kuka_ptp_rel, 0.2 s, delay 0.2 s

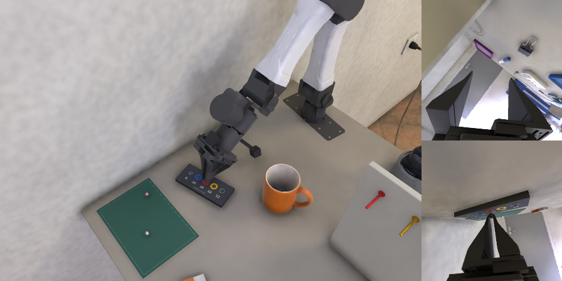R joints 6 1 139 -10 91 0, 446 -262 29, 76 7 -64, -10 100 -1, 8. L joints -27 -60 155 29 59 12, 277 302 120, 87 -14 -47, -11 88 -46, 75. Camera 694 184 757, -33 -56 -76, -85 53 -2

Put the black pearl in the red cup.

R: PTP_REL {A1 0.00, A2 0.23, A3 -0.01, A4 -0.06, A5 0.20, A6 0.01}
R: GRIP(7.0)
